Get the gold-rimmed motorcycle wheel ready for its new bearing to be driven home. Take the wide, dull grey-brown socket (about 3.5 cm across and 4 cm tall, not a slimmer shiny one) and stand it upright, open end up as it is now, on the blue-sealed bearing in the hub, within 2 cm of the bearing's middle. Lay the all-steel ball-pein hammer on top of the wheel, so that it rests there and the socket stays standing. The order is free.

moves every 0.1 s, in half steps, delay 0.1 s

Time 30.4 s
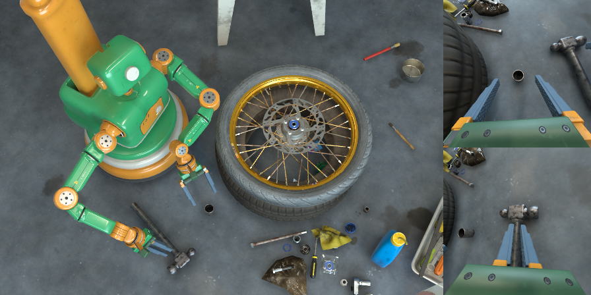C565 R422939346556582489431538438014e349864373 L453931394531582452416500445080e462873466

R499498501500500500540 L503516494
R499498501500500500540 L506536489
R500500500500500500540 L507552483
R500500500500500500520 L508560479501502499500
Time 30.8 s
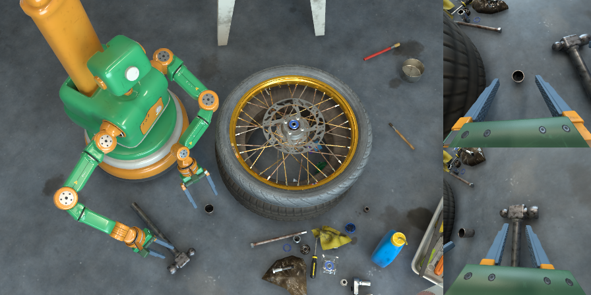C565 R422939346556582489431538438055e349864373 L454938392531582452416500445080e459877465

L511562476
L512556478
L511544482
L509532486
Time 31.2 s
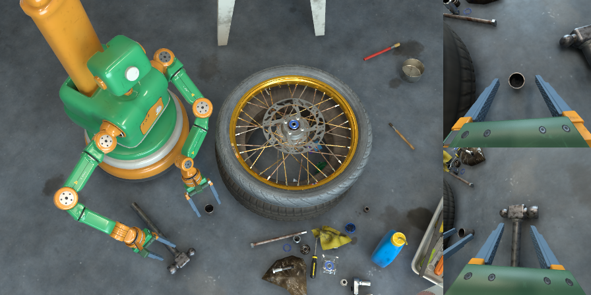C565 R422939346555583489431538438057e349864373 L456949388531582452416501446080e455882462

L505516493
hold
hold
L500500500500500500460
L500500500500500500460
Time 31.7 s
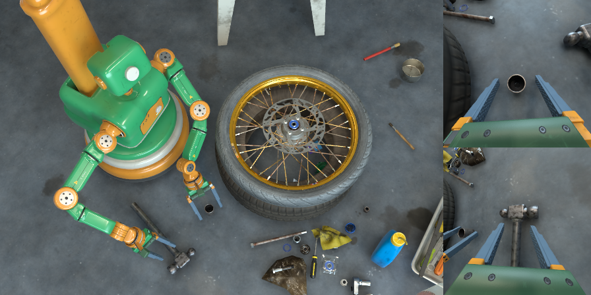C565 R422939346555583489431538438057e349864373 L457952386531582452416501446080e452884461

L500498500500500500460
L500498500499500501460
L500500500499500501464
hold
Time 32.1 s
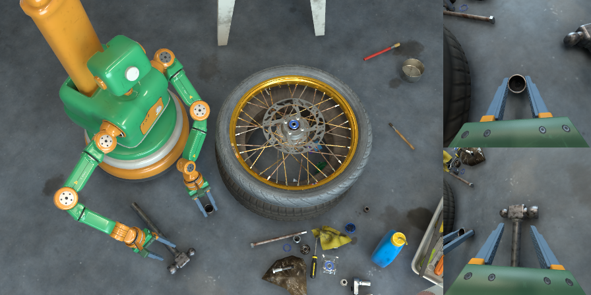C565 R422939346555583489431538438057e349864373 L457952386531582452416500446035e452884461

L500496500
L500476500
L499450499499498499500
L499424499
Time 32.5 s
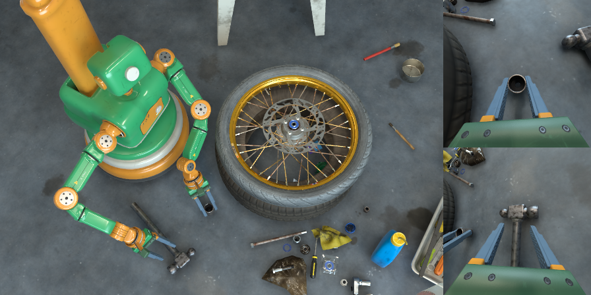C565 R422939346555582489431538438057e349864373 L457947386531582452416500446035e454882461

L499404499500496500500
L499392499500494500500
L500390497500492500500
L503388500500490500500
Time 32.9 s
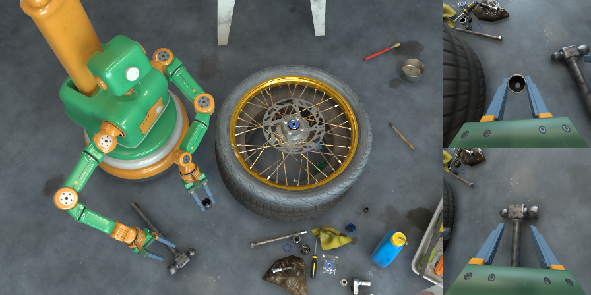C565 R422939346556582489431538438057e349864373 L457929386533582453418500443035e457873461

L506388503499490499500
L510388508499490499500
L516390512499488499500
L527394521500486500500
